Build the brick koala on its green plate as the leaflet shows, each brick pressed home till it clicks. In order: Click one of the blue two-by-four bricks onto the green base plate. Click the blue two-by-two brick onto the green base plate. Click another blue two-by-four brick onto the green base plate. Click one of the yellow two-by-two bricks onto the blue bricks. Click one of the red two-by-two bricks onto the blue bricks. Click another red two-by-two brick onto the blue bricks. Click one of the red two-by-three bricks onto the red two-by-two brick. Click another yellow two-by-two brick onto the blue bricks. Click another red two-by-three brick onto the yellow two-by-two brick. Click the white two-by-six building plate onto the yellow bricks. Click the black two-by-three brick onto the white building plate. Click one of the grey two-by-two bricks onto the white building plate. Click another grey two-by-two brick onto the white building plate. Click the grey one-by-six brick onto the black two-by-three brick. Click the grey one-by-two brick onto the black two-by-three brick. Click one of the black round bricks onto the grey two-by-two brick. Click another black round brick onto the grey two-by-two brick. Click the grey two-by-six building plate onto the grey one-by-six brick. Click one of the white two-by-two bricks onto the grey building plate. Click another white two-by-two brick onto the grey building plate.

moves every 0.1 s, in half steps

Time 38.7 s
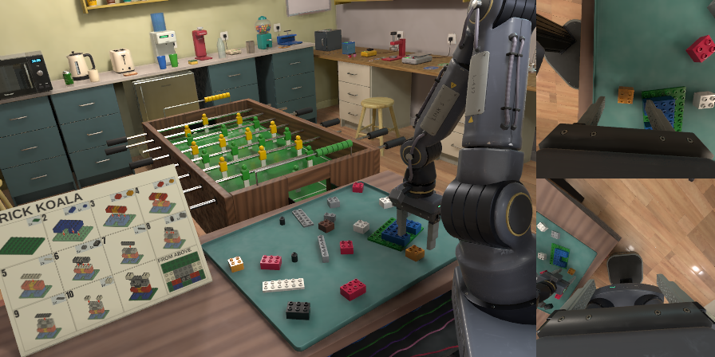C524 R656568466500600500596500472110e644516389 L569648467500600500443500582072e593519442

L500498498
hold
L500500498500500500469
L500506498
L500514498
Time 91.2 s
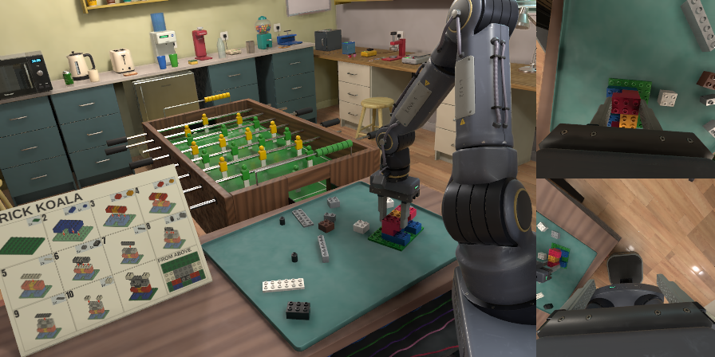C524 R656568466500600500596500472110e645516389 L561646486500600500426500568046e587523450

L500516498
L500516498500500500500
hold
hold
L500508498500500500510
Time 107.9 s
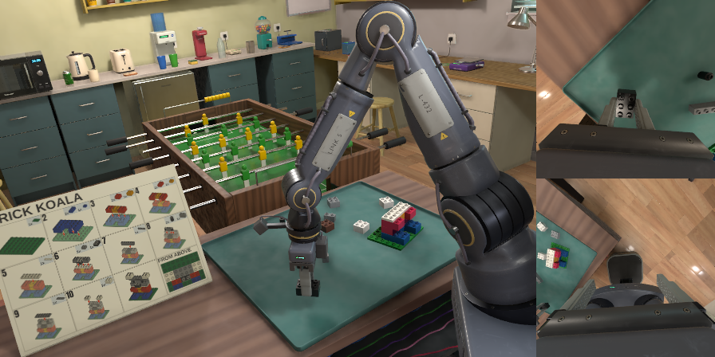C524 R656568466500600500596500472110e645516389 L504648435500600500523500597030e543524437

L571476585500518500500
L571476585500520498500
L575476586502522498500
L578476583502522500500
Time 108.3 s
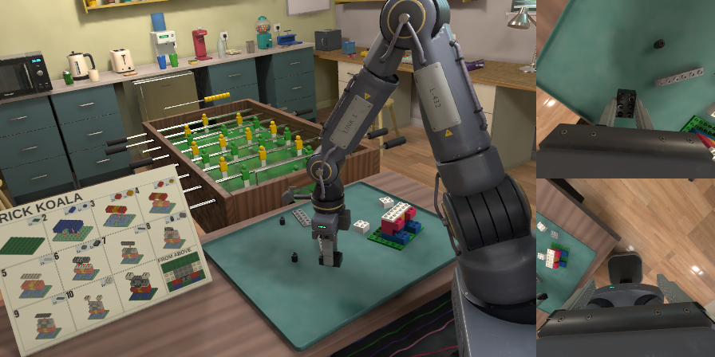C524 R656568466500600500596500472110e644516389 L518644452500600500537500593030e554518435

L580474581500522500500
L583472578500522500500e551490503
L586472574502522498500e551490503
L588472566502522498500e549492501
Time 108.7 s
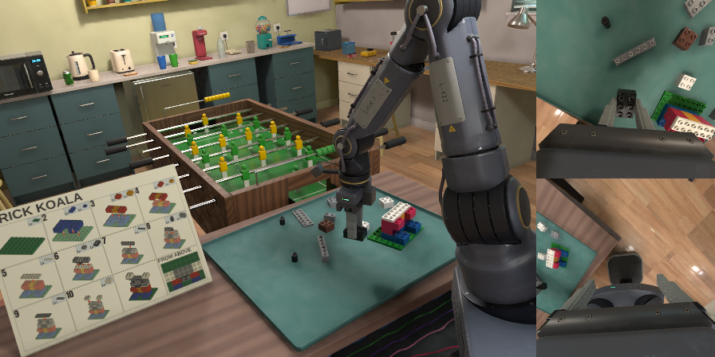C524 R656568466500600500596500472110e644516389 L535638469500600500551500586030e564516435

L591472563500522498500e548494498
L593474563500522500500e547498502
L591478563500520500500e547502510
L589490562500516498500e550508525
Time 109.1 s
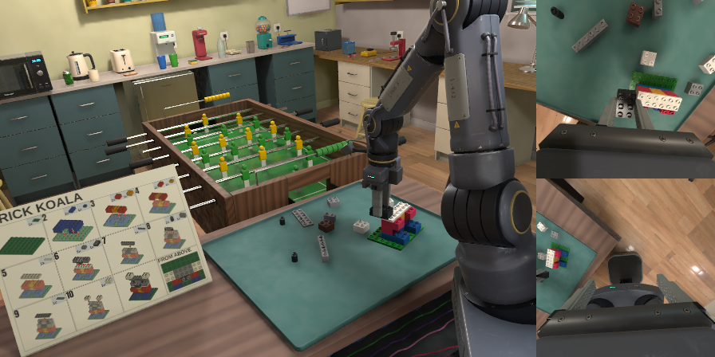C524 R656568466500600500596500472110e644516389 L554634482500600499563501577030e575515436

L583502561502514498500
L565512549502510498500
L542514532
L519508514
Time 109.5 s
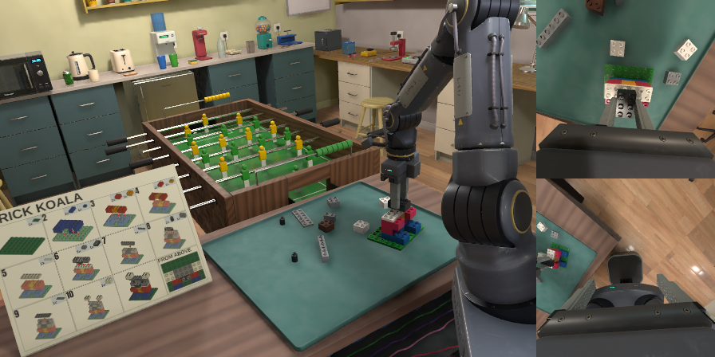C524 R656568466500600500596500472110e644516389 L566636491500600500568500574030e583518442

L505502503
L500498498500500500500
L500498498
hold
hold
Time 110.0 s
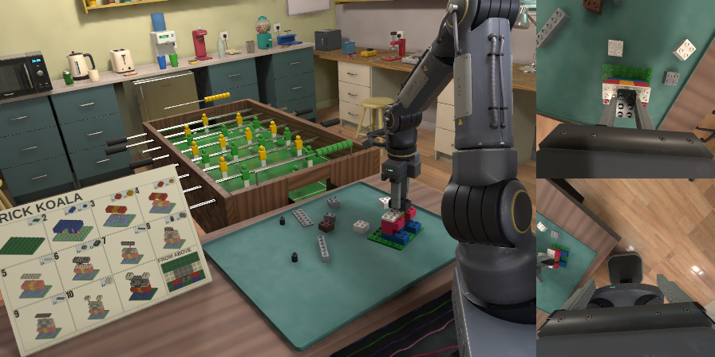C524 R656568466500600500596500472110e644516389 L566636492500600500568500574030e584519443

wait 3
L500506498
L500514500
L500512500
L500506500
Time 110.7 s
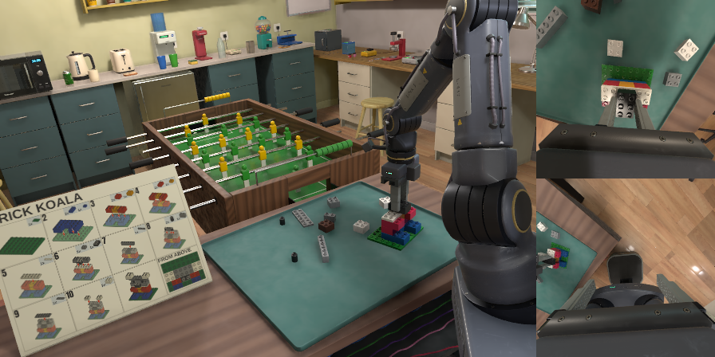C524 R656568466500600500596500472110e644516389 L566638492500600500568500574030e584520445

L500502498
L501502496
L500508498
L500514498
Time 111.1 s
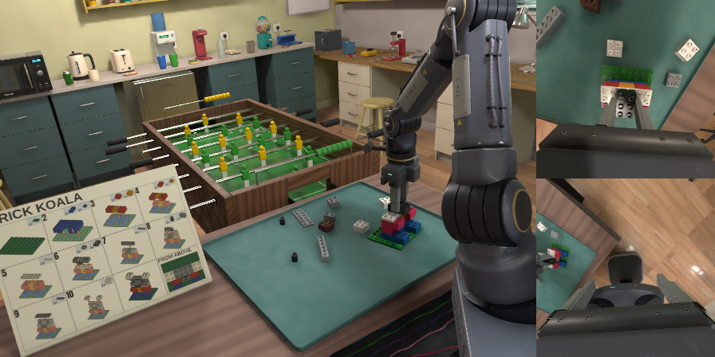C524 R656568466500600500596500472110e644516389 L566639492500600500568500574030e584520446

L500516498
L501516496
L501518496
hold
hold
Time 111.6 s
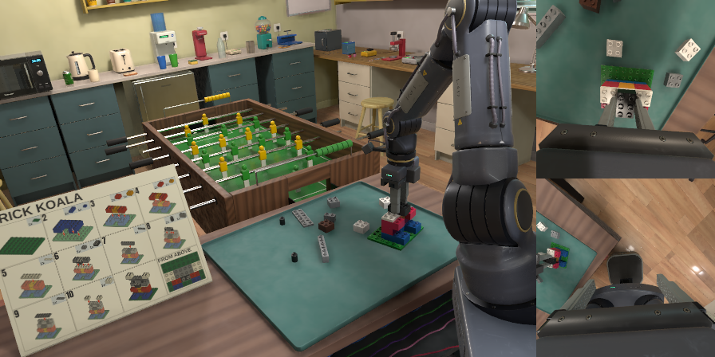C524 R656569466500600500596500472110e644516389 L566640492500600500568500574030e584520447

L501508496500500500518
L501500496
hold
hold
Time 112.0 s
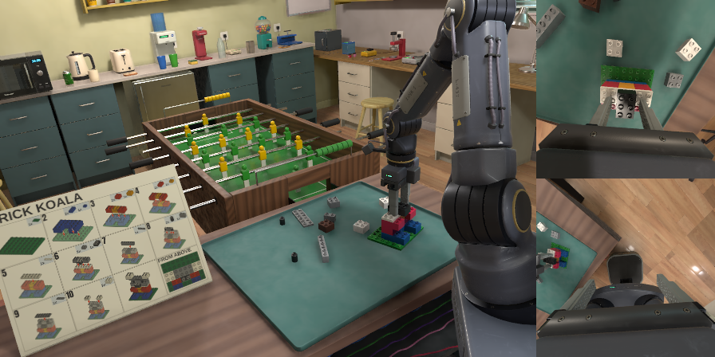C524 R656568467500600500596500472110e644516389 L566640492500600500568500574048e584520446

L500496498
L500496498
hold
hold
L500474498
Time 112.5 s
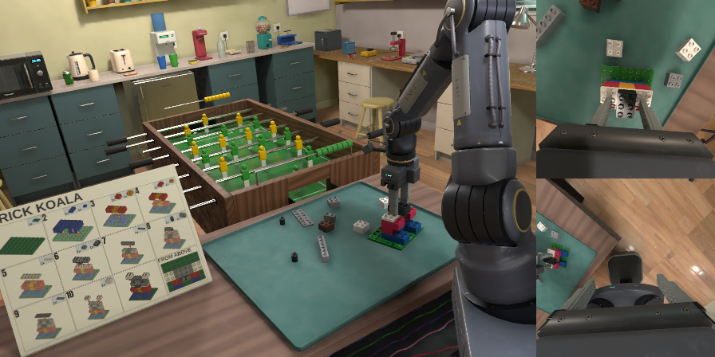C524 R656568466500600500596500472110e644516389 L566640492500600500568500574048e584520446

L495454505
L474460533500508500500
L451482565500518500500
L437504582500528500500
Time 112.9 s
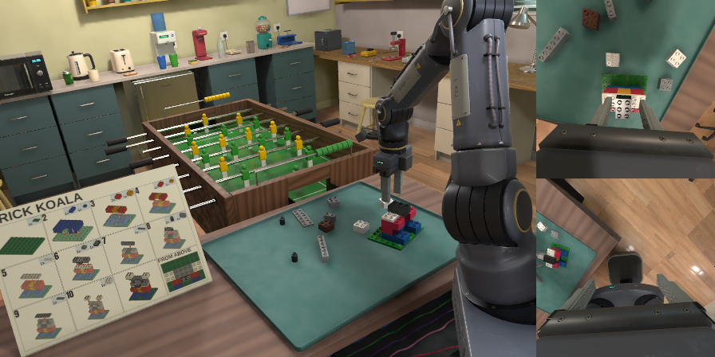C524 R656568466500600500596500472110e644516389 L561633499500600500572500569048e582520447

L431514589500534500500
L431516589500538500500
L431518589502538500500
L434522588502538500500
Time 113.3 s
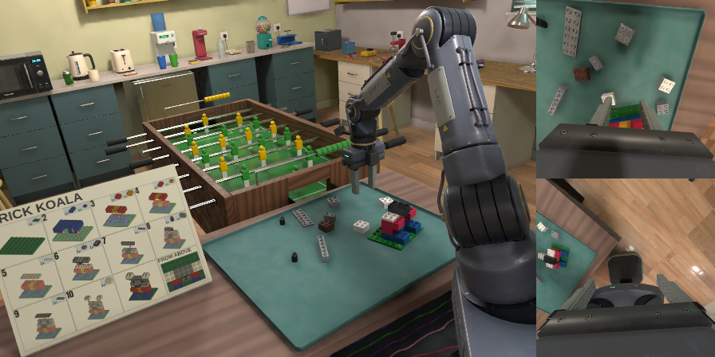C524 R656568466500600500596500472110e645516389 L546637519500600499588500548048e574531462

L436526586502536500500
L439534583502534500500e463582568
L442542575502530500500e464586562
L459540555502520500500
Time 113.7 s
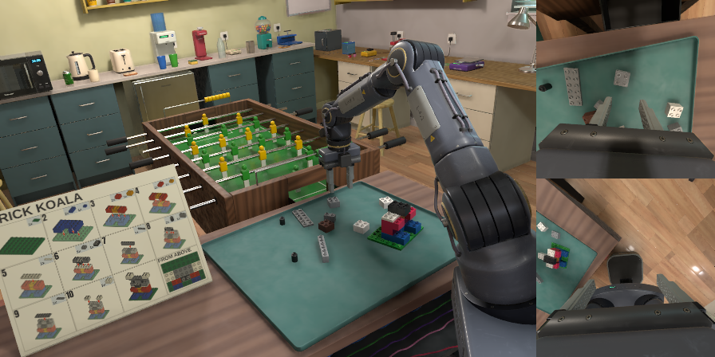C524 R656568466500600500596500472110e645516389 L533644536500600499597500526048e566547476

L471530537502510500500
L488514516
hold
hold
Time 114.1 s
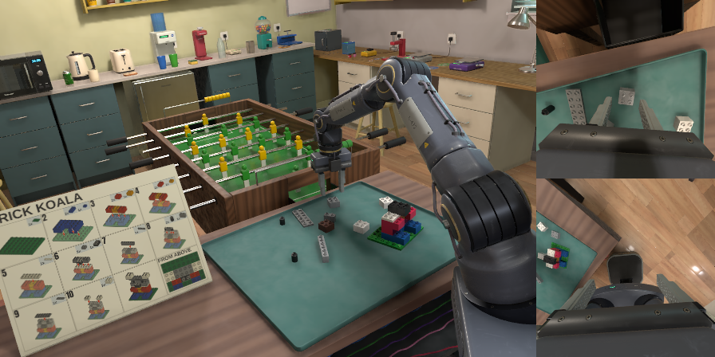C524 R656568466500600500596500472110e645516389 L529649541500600500598500521048e563554479

hold
L502516498500504500500
L504534499500508500500
L504542499
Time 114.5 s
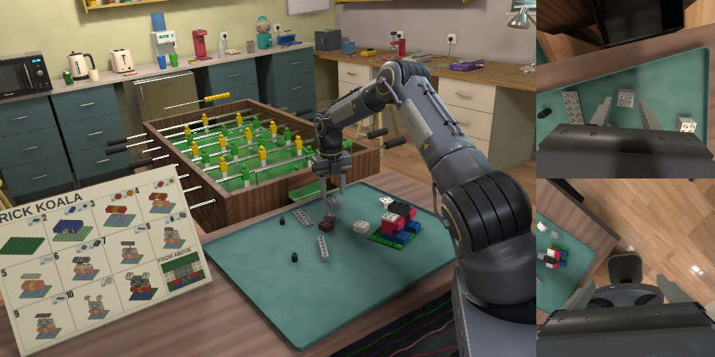C524 R656568466500600500596500472110e645516389 L530652541500600500598500519048e563556480

L502538498500504500500
L503522497
hold
hold
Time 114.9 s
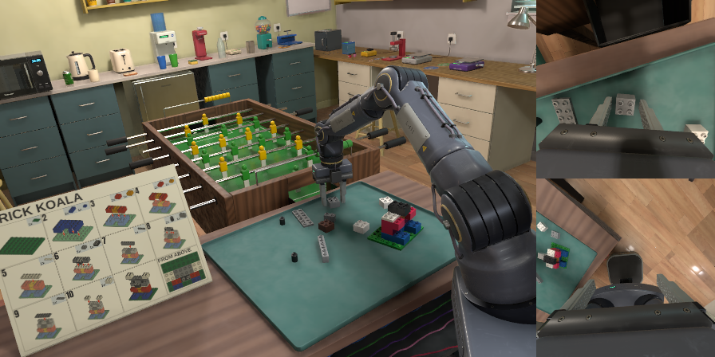C524 R656568466500600500596500472110e645516389 L530658541500600500599500517048e562559482

hold
L500498498500500500460
L500498498500500500460
L500498498502500500460
hold
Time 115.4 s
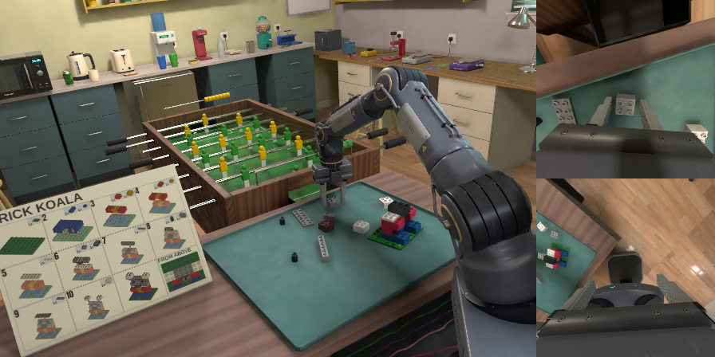C524 R656568466500600500596500472110e645516389 L530658541501600500599500517048e562559482

L501496496500500500460
L502496498500500500469
L500498498
hold
hold
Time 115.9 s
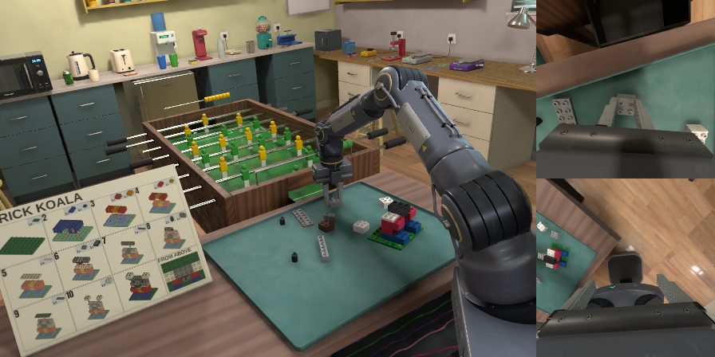C524 R656568466500600500596500472110e645516389 L530657541500600500599500517030e562558482

hold
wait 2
L503476497
L508456492500502500500
L526444475500512500500
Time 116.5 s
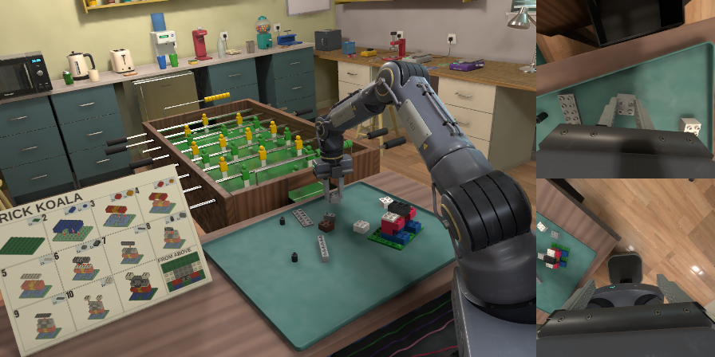C524 R656568466500600500596500472110e645516389 L530653541501600500599499517030e562555480

L545446455500524500500
L553452446500532500500
L553460446500536502500
L550464448498536502500
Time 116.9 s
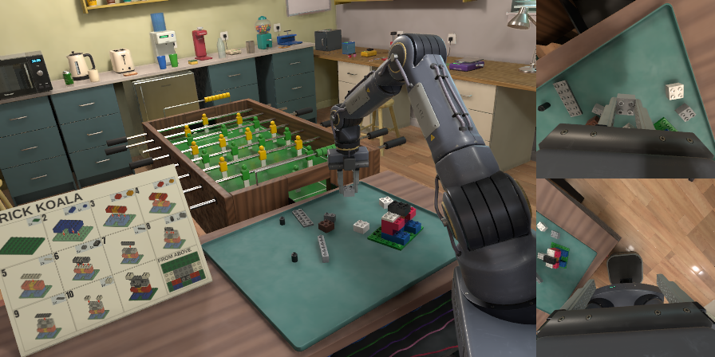C524 R656568466500600500596500472110e645516389 L541643530500600500600500492030e567541471

L548466449498536500500
L550464450500538500500
L550466448500538500500e513454452
L550464448500536500500e511456451
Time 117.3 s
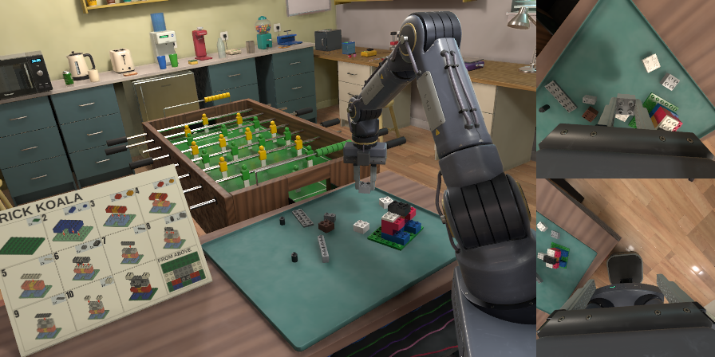C524 R656568466500600500596500472110e644516389 L550637521500600500595500469030e569530461

L550466448498536500500e505462450
L552470448498538500500e501464449
L553478446500536500500
L555488445500534500500
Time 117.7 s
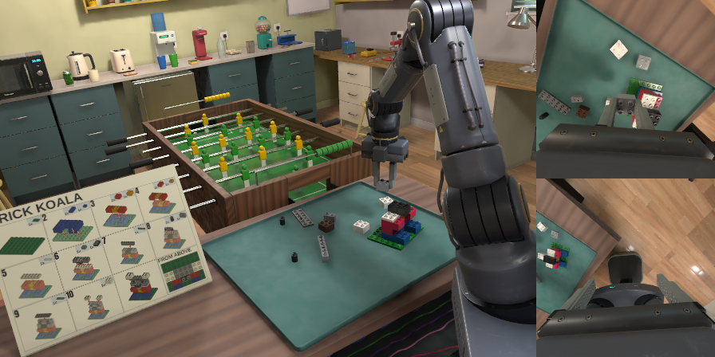C524 R656568466500600500596500472110e644516389 L562631509500600500582500443030e569522450

L553500444500530500500
L545506453500520500500
L532510466500510500500
L518506482
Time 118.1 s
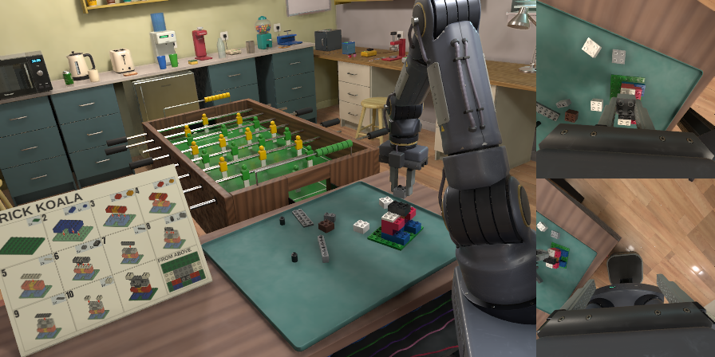C524 R656568466500600500596500472110e644516389 L570633500500600500574500432030e569519444

hold
L501498496
hold
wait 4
L502510498
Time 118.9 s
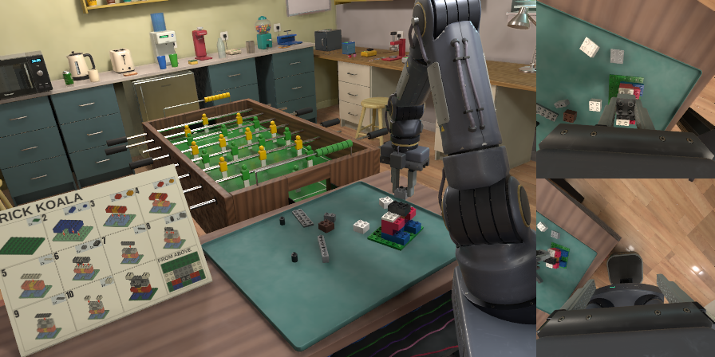C524 R656568466500600500596500472110e644516389 L571633500500600500574500433030e569519444

L502522498
L498526498
L497522495500502500500
L499514496
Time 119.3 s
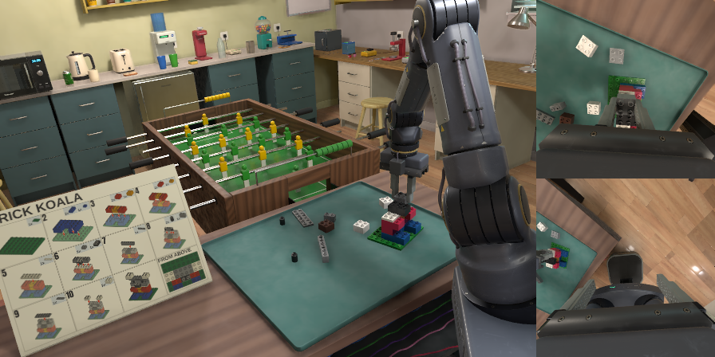C524 R656568466500600500596500472110e644516389 L570638500500600500574500432030e570521447

L501506496
L502502498
L502502498
L500508498
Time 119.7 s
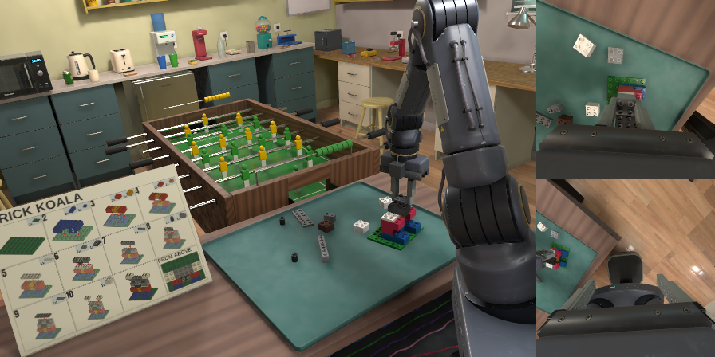C524 R656568466500600500596500472110e644516389 L570639500500600500573500432030e571521448

L500514498
L500516498
L500516498
hold
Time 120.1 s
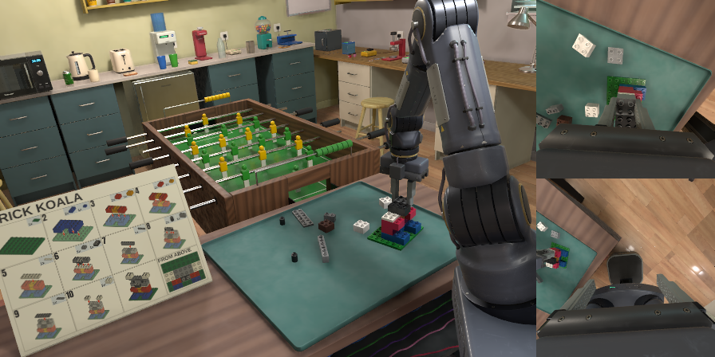C524 R656568466500600500596500472110e644516389 L570640500500600500573500432030e571522449

hold
hold
L500508498500500500518
L500500498
hold
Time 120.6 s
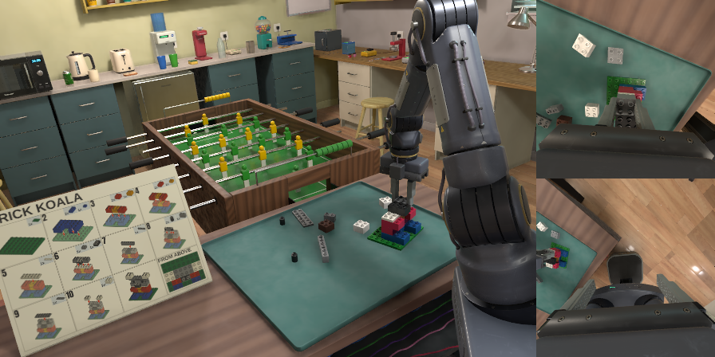C524 R656569466500600500596500472110e644516389 L570640500500600500573500432030e571522449

hold
hold
hold
L501496496
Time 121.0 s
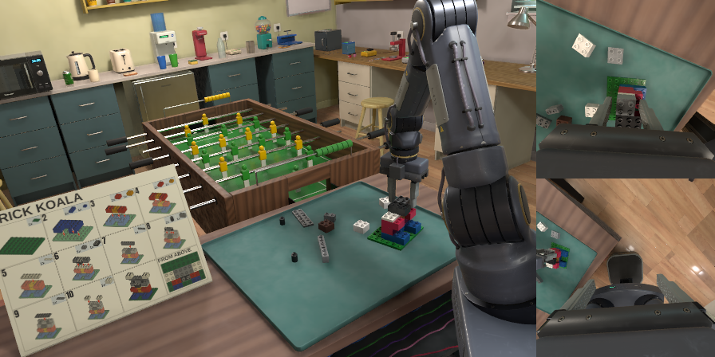C524 R656568466500600500596500472110e644516389 L570640500500600500573500432048e571522449

hold
hold
hold
L500480498
L502460502
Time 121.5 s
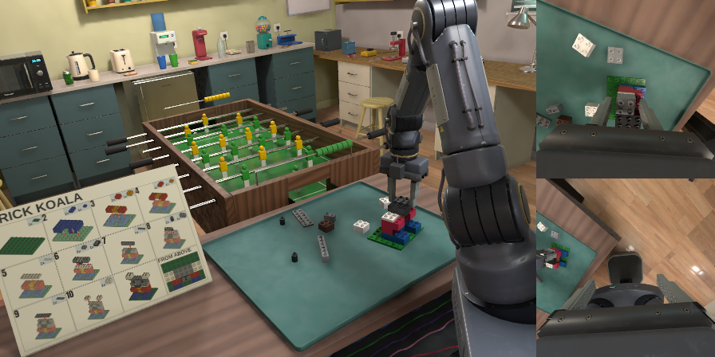C524 R656568466500600500596500472110e644516389 L570639500500600500573500432048e570521448

L512450521
L521460544
L529498562
L531538566500502500500
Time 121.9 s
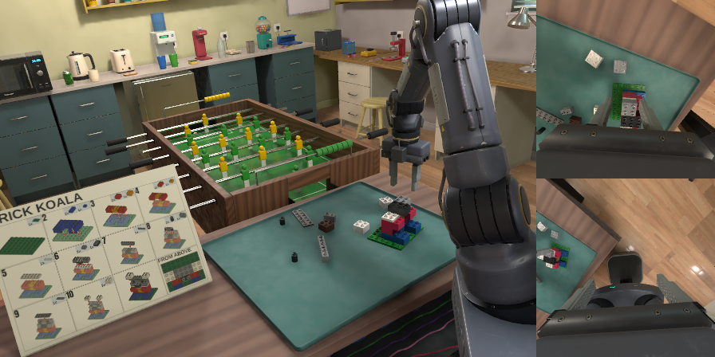C524 R656568466500600500596500472110e644516389 L574632508500600500573500432048e572522449

L526564557e539548574
L521568544
L514556530
L511540517
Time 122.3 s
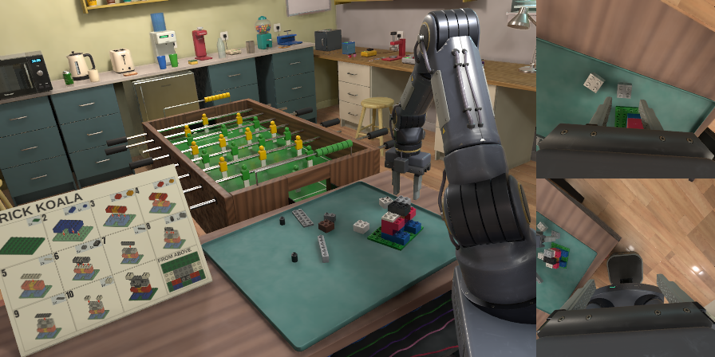C524 R656568466500600500596500472110e644516389 L578645518500600499573499431048e579531463

L503520507
L502506500
hold
hold
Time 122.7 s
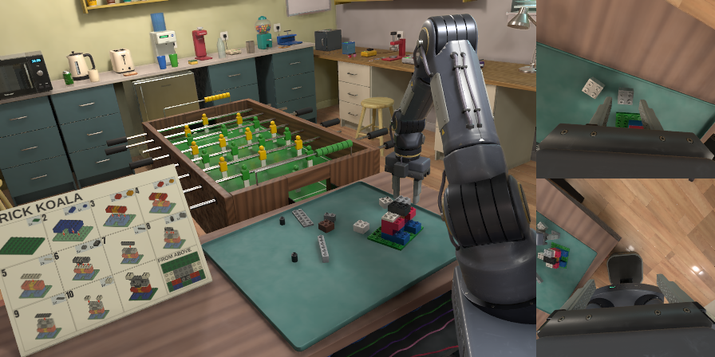C524 R656568466500600500596500472110e644516389 L579648519500600500573500431048e579533465

L500516498
L498534498
L498544498
L500536498
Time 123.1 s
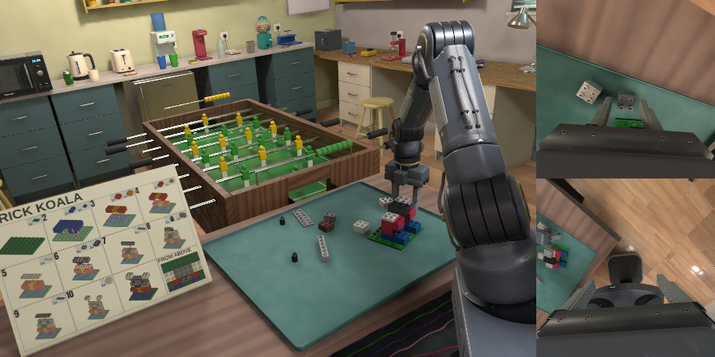C524 R656568466500600500596500472110e644516389 L578655519500600500573500431048e579536468

L501522496
hold
L500500498
hold
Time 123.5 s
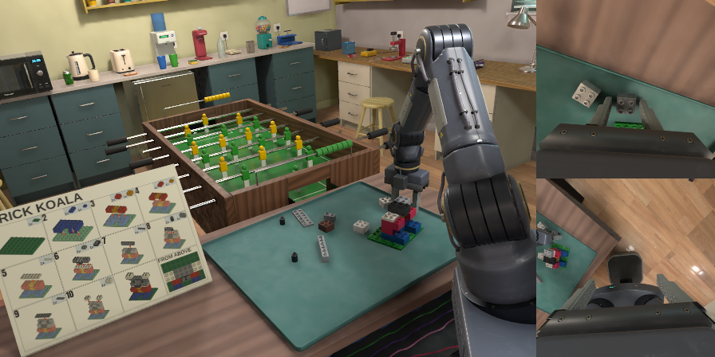C524 R656568466500600500596500472110e644516389 L578657519500600500573500431048e579538469

L500498498500500500460
L500496498500500500460
L500498498500500500460
L502498498500500500460
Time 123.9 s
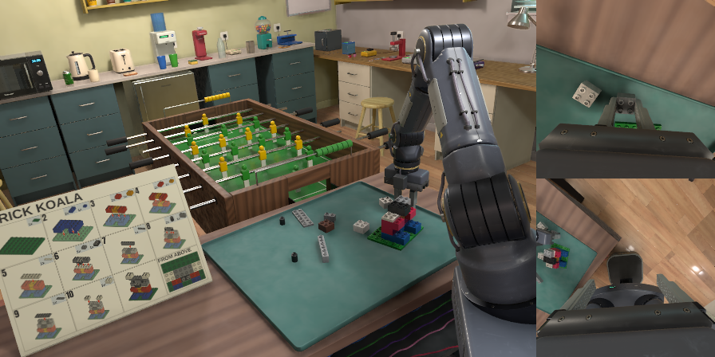C524 R656568466500600500596500472110e644516389 L578657519500600500573500431030e579538470

hold
hold
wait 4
L500480498
L500456498
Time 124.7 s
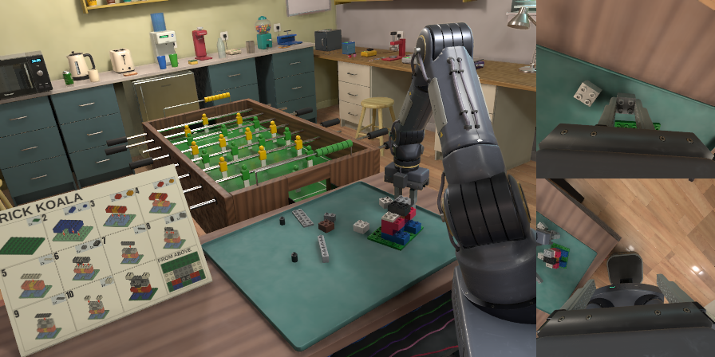C524 R656568466500600500596500472110e644516389 L578655519500600500573499431030e579537469

L500428498
L499408494
L491400484
L482410469
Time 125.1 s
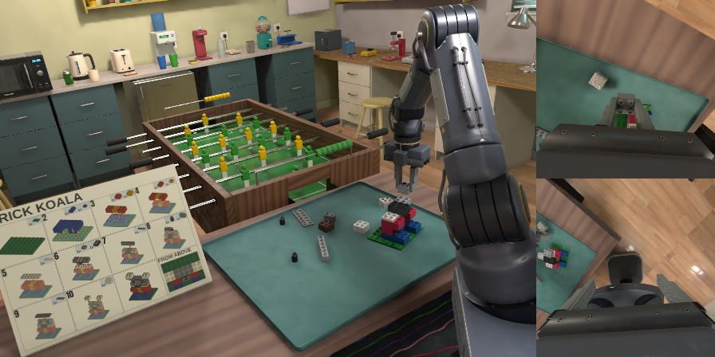C524 R656568466500600500596500472110e644516389 L577637517501600500573500431030e577528459

L470430448
L459454427500498502500e470460432
L451478416e466466433
L449496413e460474438
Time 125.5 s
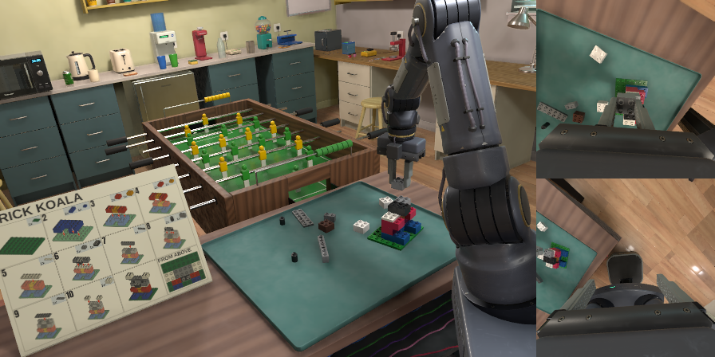C524 R656568466500600500596500472110e644516389 L568629503500600500573500432030e570520445

L451508416e461482446
L456516423e466486458
L468516442e477492473
R502500498 L476514460
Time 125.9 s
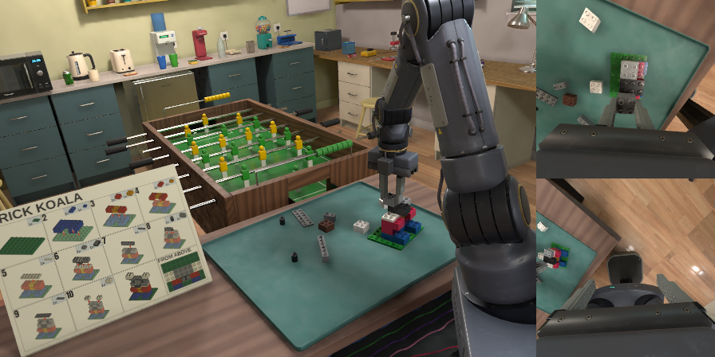C524 R656568466500600500596500472110e644516389 L560632489500600500573500432030e562516435

L490508481
L498502491
hold
hold
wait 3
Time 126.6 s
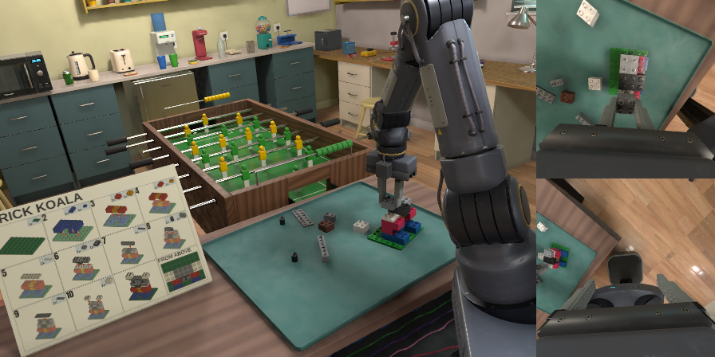C524 R656568466500600500596500472110e644516389 L559633488500600500573500432030e562516435

L500510498
L500522498
L502526498
L504522499
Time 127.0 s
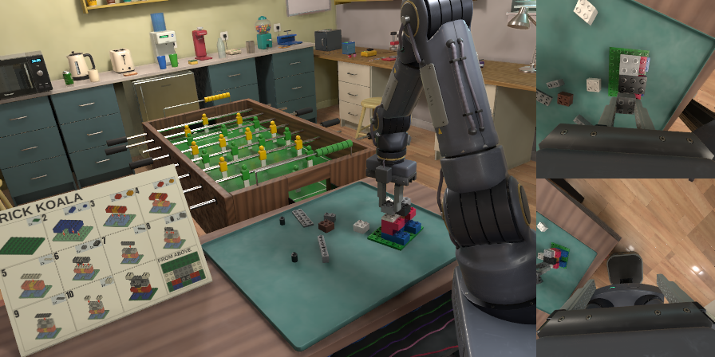C524 R656569467500600500596500472110e644516389 L559637488500600500573500432030e563517438

L502514498
L502506498
L502502498
L502502498
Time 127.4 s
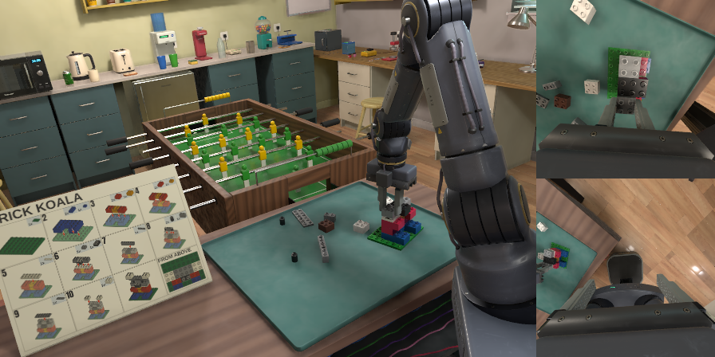C524 R656568466500600500596500472110e644516389 L559639488500600500573500432030e564518440

L500508498
L500514498
L500516498
L500516498
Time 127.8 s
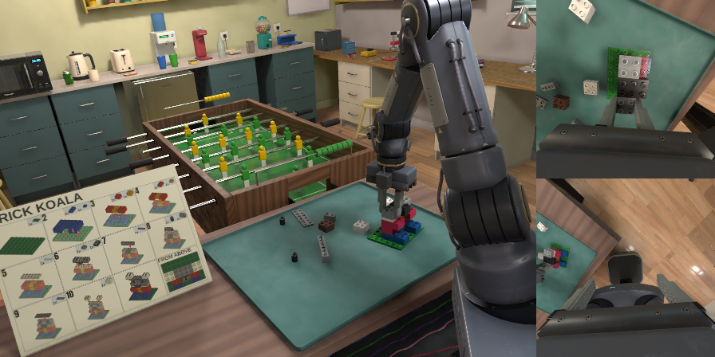C524 R656568466500600500596500472110e644516389 L559640488500600500573500432030e564519441

L500518498
hold
hold
L500508498500500500510
L500500498
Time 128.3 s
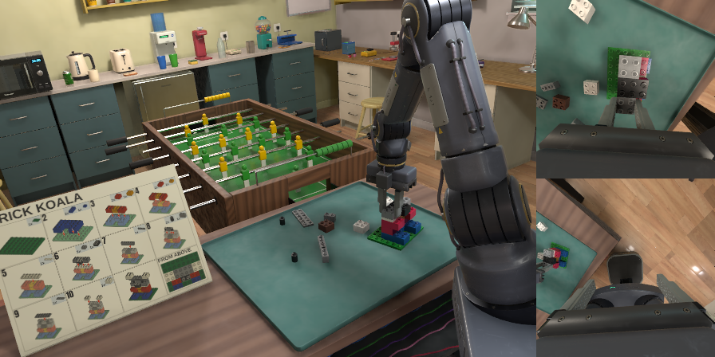C524 R656569466500600500596500472110e644516389 L559640488500600500573500432030e564519441

hold
hold
hold
hold
